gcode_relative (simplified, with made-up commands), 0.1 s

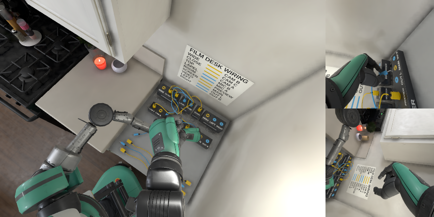R 473 119 597, 74 2 -67, -3 100 0, 16, tips 15 25 124, 15 68 125, 7 44 74, -10 40 66, -21 39 59. L 688 101 106, 59 18 -78, -61 74 -29, 0, tips 17 -37 124, 16 -58 125, 7 -45 63, -10 -43 56, -22 -41 51. Base. Camera 351 68 1028, 25 26 -93, 85 -52 8

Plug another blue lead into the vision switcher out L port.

T1 G91 G1 X0.0 Y0.0 Z0.0 A0.0 B0.0 C0.0 S15.9
T2 G91 G1 X3.0 Y3.3 Z-4.1 A3.0 B-1.2 C-2.1 S0.3
T2 M100 (thumb) -0.5 0.9 0.5
T2 M100 (index) -0.5 -1.1 0.6
